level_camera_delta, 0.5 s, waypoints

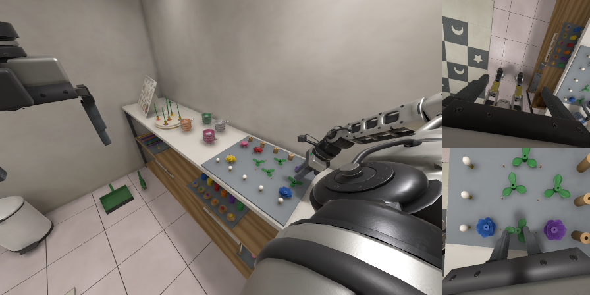R 319 439 439, -30 94 16, 48 0 88, 30. L -247 133 179, 0 100 0, 71 0 71, 110. Base. Head -45 35. Camera 505, 0 57 82, 100 0 0

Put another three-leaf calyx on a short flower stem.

R497538503499512500500 L500500500
